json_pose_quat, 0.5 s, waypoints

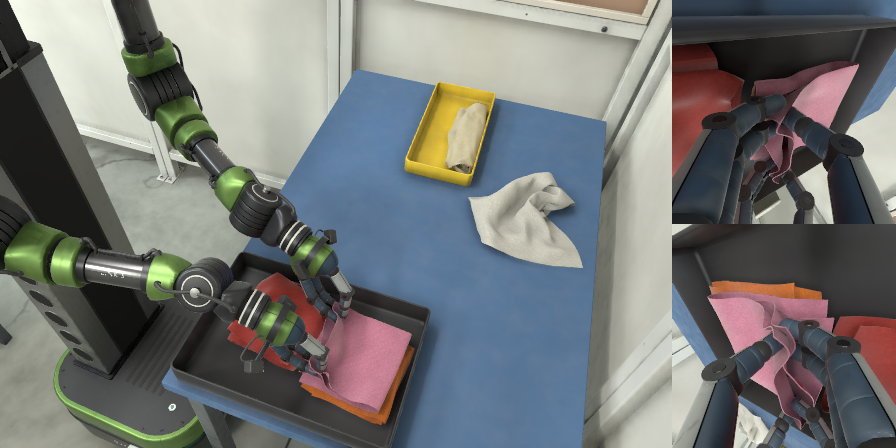R 597 -131 51, 54 7 -84, -84 6 -53, 0, tips 0 -7 146, 12 4 148, -12 6 147. L 595 -25 57, 52 -22 -83, 85 0 53, 0, tips 0 5 146, 12 -7 147, -12 -4 148. Base. Camera 786 -507 892, -25 61 -75, 93 38 0
{"right": {"position": [0.597, -0.131, 0.051], "rotation": [0.226, -0.665, 0.692, -0.167], "gripper": 0.000, "thumb": [0.000, -0.007, 0.146], "index": [0.012, 0.004, 0.148], "middle": [-0.012, 0.006, 0.147]}, "left": {"position": [0.595, -0.025, 0.057], "rotation": [0.268, 0.698, 0.653, 0.121], "gripper": 0.000, "thumb": [0.000, 0.005, 0.146], "index": [0.012, -0.007, 0.147], "middle": [-0.012, -0.004, 0.148]}, "base": [0.000, 0.000, 0.000]}

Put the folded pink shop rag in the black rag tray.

{"right": {"position": [0.597, -0.132, 0.051], "gripper": 0.017, "thumb": [0.000, -0.018, 0.145], "index": [0.012, 0.017, 0.146], "middle": [-0.012, 0.017, 0.146]}, "left": {"position": [0.596, -0.024, 0.057], "gripper": 0.017, "thumb": [0.000, 0.018, 0.146], "index": [0.012, -0.017, 0.147], "middle": [-0.012, -0.017, 0.147]}}
